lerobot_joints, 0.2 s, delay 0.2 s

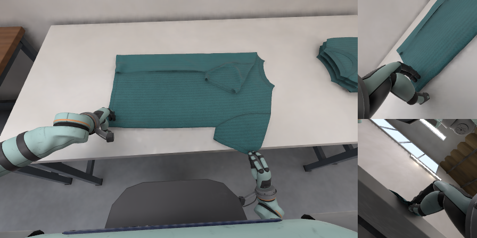R joints -28 13 -8 84 -24 87 -16, 269 -263 801, 98 18 -7, 7 1 100, 0, tips 14 29 105, 18 40 105, 3 37 104. L joints 23 60 -47 128 42 -81 87, 394 225 818, 0 0 -100, -100 8 1, 39, tips 13 -14 104, 17 -66 105, 3 -66 105. Torso joints 264. Base. Head -3 56. Camera 113 -3 1372, 47 -3 -88, -5 -100 1
{"right_j1.pos": -27.7, "right_j2.pos": 13.0, "right_j3.pos": -7.8, "right_j4.pos": 84.2, "right_j5.pos": -24.2, "right_j6.pos": 87.4, "right_j7.pos": -15.6, "right_grip.pos": 0, "right_thumb_x.pos": 13.6, "right_thumb_y.pos": 29.4, "right_thumb_z.pos": 105.2, "right_index_x.pos": 17.8, "right_index_y.pos": 40.0, "right_index_z.pos": 104.8, "right_middle_x.pos": 3.0, "right_middle_y.pos": 37.4, "right_middle_z.pos": 104.4, "left_j1.pos": 22.7, "left_j2.pos": 60.3, "left_j3.pos": -46.5, "left_j4.pos": 127.6, "left_j5.pos": 41.6, "left_j6.pos": -81.0, "left_j7.pos": 87.0, "left_grip.pos": 49, "left_thumb_x.pos": 12.8, "left_thumb_y.pos": -13.7, "left_thumb_z.pos": 103.9, "left_index_x.pos": 17.5, "left_index_y.pos": -65.7, "left_index_z.pos": 105.1, "left_middle_x.pos": 3.2, "left_middle_y.pos": -65.7, "left_middle_z.pos": 105.0, "t1.pos": 264.2, "forward.pos": 0.0, "left.pos": 0.0, "turn_left.pos": 0.0, "pan.pos": -2.9, "tilt.pos": 56.1}

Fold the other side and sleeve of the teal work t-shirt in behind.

{"right_j1.pos": -27.7, "right_j2.pos": 13.0, "right_j3.pos": -7.8, "right_j4.pos": 84.2, "right_j5.pos": -24.2, "right_j6.pos": 87.4, "right_j7.pos": -15.6, "right_grip.pos": 0, "right_thumb_x.pos": 16.6, "right_thumb_y.pos": 61.5, "right_thumb_z.pos": 89.2, "right_index_x.pos": 14.9, "right_index_y.pos": 20.1, "right_index_z.pos": 94.3, "right_middle_x.pos": 4.7, "right_middle_y.pos": 29.3, "right_middle_z.pos": 99.3, "left_j1.pos": 22.1, "left_j2.pos": 59.6, "left_j3.pos": -47.1, "left_j4.pos": 126.4, "left_j5.pos": 40.0, "left_j6.pos": -79.8, "left_j7.pos": 86.5, "left_grip.pos": 49, "left_thumb_x.pos": 12.9, "left_thumb_y.pos": -13.4, "left_thumb_z.pos": 103.9, "left_index_x.pos": 17.4, "left_index_y.pos": -65.2, "left_index_z.pos": 105.1, "left_middle_x.pos": 3.3, "left_middle_y.pos": -65.3, "left_middle_z.pos": 105.0, "t1.pos": 264.2, "forward.pos": -0.1, "left.pos": 0.0, "turn_left.pos": 0.0, "pan.pos": -2.9, "tilt.pos": 56.0}
